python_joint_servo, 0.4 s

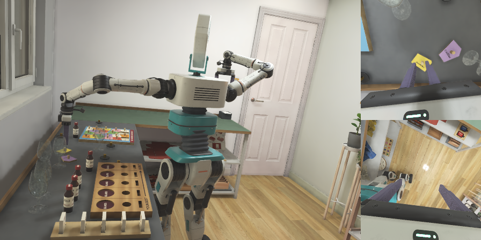R joints 18 124 12 115 -47 101 -152, 281 -374 423, 0 0 -100, 0 -100 0, 128. L joints 60 94 -86 73 -79 65 58, 294 679 63, 1 0 -100, -99 15 -1, 31. Torso joints 376. Base. Camera -1316 864 614, 85 -49 -22, -47 -87 13
right.servo_j([0.306, 2.159, 0.201, 2.014, -0.818, 1.754, -2.658])
right.gripper.move(0.128)
left.servo_j([1.045, 1.641, -1.506, 1.268, -1.384, 1.141, 1.009])
left.gripper.move(0.031)
torso.move(0.376)
base.move(0.000, 0.000, 0.000)

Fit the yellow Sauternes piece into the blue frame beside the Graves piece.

left.servo_j([1.031, 1.636, -1.520, 1.253, -1.372, 1.120, 0.982])
